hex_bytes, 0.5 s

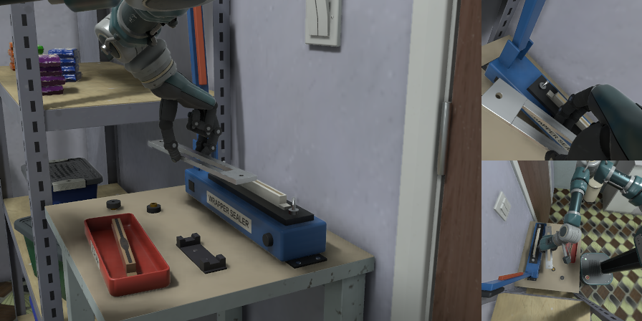R -87 222 899, 2 100 -5, 80 2 60, 33, tips 15 23 124, 23 70 125, 6 71 125, -10 42 56, -22 42 51. Base. Camera 350, 0 26 97, 100 1 0

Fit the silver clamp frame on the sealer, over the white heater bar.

61ABA286D82B7D09B8D0B800800800800800800800800800800800800800800800800800800
